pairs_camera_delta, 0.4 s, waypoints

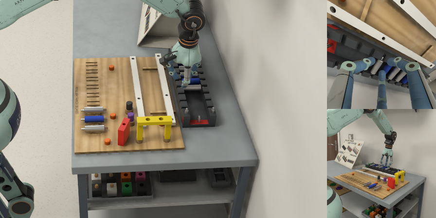R 63 -98 1728, -7 68 73, -11 -73 67, 31, tips 0 -25 147, 19 13 146, -19 13 146. Base. Camera 1951, 6 -77 -63

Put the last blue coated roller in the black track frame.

position x=-133 y=+37 z=-60 rotation rx=-4.1 ry=-0.2 rz=-0.8 grip=+2 thumb thumb_x=+0 thumb_y=+1 thumb_z=+0 index index_x=+2 index_y=+0 index_z=+0 middle middle_x=-3 middle_y=+0 middle_z=+0 | base forward=+0 left=+0 turn_left=+0.0
